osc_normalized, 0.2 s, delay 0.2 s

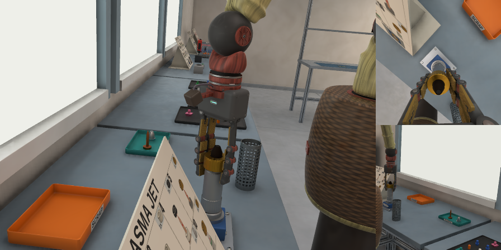R 429 387 156, 0 0 -100, 84 -54 0, 46. Camera 349 1022 460, 21 -92 -31, -97 -25 8

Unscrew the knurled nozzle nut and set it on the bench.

[-0.002, -0.001, 0.005, 0.000, 0.000, 0.000, 0.45]
